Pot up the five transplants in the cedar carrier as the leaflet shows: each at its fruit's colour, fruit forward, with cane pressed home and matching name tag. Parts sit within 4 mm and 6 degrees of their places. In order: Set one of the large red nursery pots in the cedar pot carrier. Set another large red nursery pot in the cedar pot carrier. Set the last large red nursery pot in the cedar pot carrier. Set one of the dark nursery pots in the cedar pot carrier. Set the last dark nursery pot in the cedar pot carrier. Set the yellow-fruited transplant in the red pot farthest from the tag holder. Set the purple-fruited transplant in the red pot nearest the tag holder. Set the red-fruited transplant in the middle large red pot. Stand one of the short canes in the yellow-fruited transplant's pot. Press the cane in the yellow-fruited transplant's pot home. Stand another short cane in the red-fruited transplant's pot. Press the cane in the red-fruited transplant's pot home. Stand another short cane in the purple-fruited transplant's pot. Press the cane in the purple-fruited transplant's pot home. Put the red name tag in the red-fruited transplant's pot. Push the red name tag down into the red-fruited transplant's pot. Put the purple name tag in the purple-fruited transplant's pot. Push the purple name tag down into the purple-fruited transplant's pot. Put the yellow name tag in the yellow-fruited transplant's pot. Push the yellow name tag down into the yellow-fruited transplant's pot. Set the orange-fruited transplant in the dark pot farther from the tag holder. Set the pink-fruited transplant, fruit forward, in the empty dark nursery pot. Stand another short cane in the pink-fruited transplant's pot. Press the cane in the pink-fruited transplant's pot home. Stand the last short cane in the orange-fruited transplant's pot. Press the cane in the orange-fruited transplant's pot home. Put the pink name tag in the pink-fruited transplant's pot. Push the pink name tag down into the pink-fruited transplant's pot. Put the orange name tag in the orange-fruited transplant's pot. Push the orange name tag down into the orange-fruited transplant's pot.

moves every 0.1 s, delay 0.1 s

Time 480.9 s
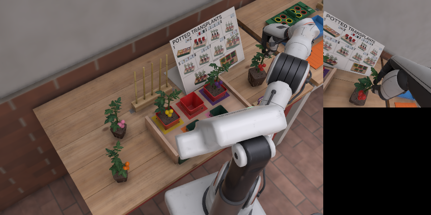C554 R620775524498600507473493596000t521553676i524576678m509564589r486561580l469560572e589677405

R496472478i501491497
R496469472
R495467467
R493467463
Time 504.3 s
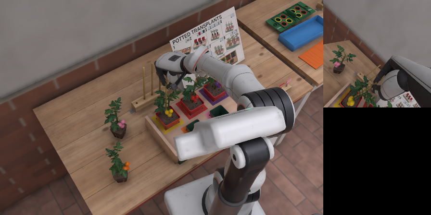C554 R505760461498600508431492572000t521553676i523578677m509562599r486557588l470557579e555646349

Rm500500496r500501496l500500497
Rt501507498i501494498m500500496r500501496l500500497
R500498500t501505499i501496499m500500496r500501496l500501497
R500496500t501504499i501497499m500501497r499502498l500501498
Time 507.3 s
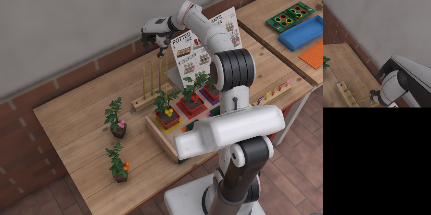C554 R491757505495600503417495556023t521535677i522597678m509562605r486557594l470555585e546661394

hold
R501499499
hold
hold
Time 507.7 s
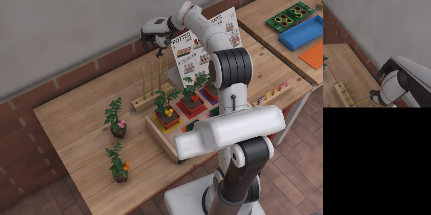C554 R490759507494600503417493555023t521535677i522597678m509562605r486557594l470555585e546663396

hold
hold
R493500489
R486502478
R481502470
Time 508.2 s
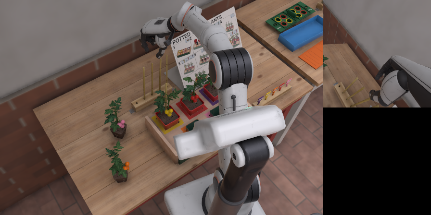C554 R489759506494600503417493555023t521535677i522597678m509562605r486557594l470555585e545662395

R480504469t500503500i499498500
R484512476t500509500i500493500
R491520486t500512500i500489500
R497522494t500512500i501488500
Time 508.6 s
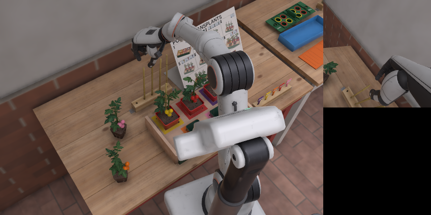C554 R481762494494600504417493555018t521539677i521595678m509562605r486557594l470555585e543658388

R500518498500500500500t500501500i500497500
R502511498t501504499i501495499m500500499r500500499l501501498
R501502499t500501500i500498500m499500500r499500500l501500500
Rt500504500i500496500r500500501
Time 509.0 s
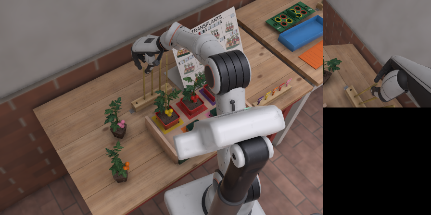C554 R480771492494600504417493555004t521548676i522585678m509562605r486557594l470555584e542659390

Rt499503500i500497500m500500501r500500501l500500501
Rt500504500i501496500
R501499499t500504500i500496500
Rt500504500i500496500
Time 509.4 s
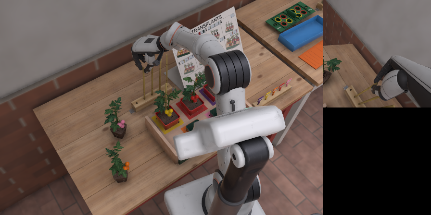C554 R480770493494600504417493555000t521552676i523580678m509562605r486557594l470555585e542659390

Rt500503499i500497499m500500499r500500499l500500499
Rt501507497i501493497m500500496r500500496l500501497
Rt501510496i502490496m500499495r500500496l501501496
Rm500500495r500500496l501501496
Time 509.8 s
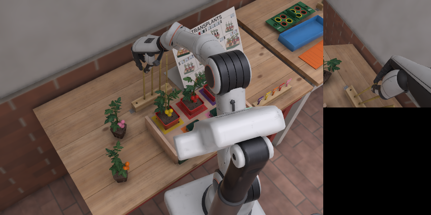C554 R480770492494600504417493555000t521554676i523579678m509562604r486557593l469556584e542659390

Rt501510497m500500495r500500496l501501496
Rm500500496r500500496
Rm500500496r500501496l501501497
R501497499t502510497m500500496r500501496l500501497
